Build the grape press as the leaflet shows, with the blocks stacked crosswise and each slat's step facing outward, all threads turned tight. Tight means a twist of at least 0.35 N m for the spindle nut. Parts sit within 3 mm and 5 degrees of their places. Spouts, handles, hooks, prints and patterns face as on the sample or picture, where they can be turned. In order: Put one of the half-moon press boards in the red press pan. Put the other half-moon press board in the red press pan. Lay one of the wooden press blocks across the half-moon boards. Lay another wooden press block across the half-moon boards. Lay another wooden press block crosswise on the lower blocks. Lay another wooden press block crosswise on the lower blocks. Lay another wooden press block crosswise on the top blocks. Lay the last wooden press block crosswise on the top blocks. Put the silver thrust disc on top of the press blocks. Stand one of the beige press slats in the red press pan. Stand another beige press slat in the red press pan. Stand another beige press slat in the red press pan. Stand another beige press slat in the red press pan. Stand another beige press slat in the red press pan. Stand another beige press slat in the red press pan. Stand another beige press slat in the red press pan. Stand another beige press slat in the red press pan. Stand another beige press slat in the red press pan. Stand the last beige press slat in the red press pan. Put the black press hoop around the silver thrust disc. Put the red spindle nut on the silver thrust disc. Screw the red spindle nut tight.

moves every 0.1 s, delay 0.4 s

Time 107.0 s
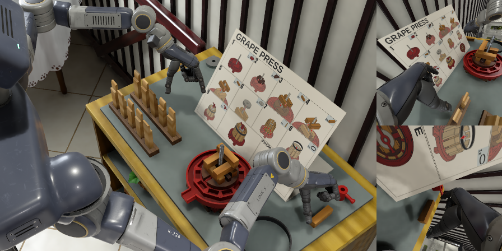C547 R593763423535582455579500561067t515491624i515602625m506544574r490540566l479539560e517718360 L503739514504591458400500491062t515506624i515401626m507457574r490460566l479461560e397691540

L507503533496482498500e501499500
L509504532496482497500
L511503532496482497500
L513503532497482498500
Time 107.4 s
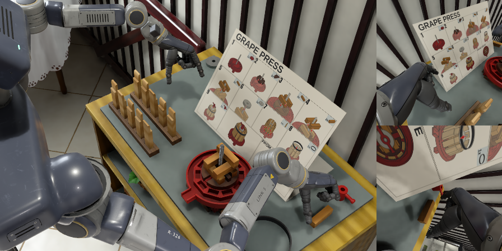C547 R593762423535582455579500561067t515491624i515602625m506544574r490540566l479539560e517718360 L504740529517588455407500464062t515506624i515401626m507457574r490460566l479461560e392692540

L513503532497482497500e512496500
L513503532497481497500e513494500
L513503532497481497500e517495500
L513503532498482496500e517497499
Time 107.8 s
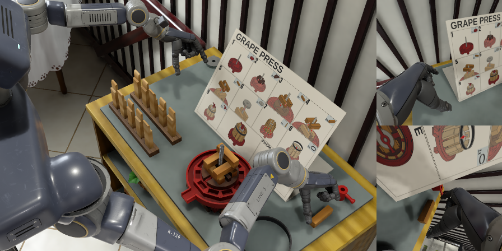C547 R593762423535582455579500561067t515491624i515602625m506544574r490540566l479539560e517718360 L510742544532584456420500440062t515506624i515401626m507457574r490460566l479461560e394692540

L514502533498482496500e519496498
L514506533498482496500e523496497
L514509533498481496500e526500496
L514514532499481496500e528505494
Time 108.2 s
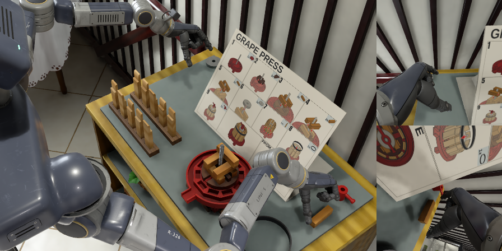C547 R593762423535582455579500561067t515491624i515602625m506544574r490540566l479539560e517718360 L517743559548580463439500421062t515506624i515401626m507457574r490460566l479461560e400690540

L513522529499481496500e532508492
L510528523499482495500
L506534515499483495500
L502534507500487497500
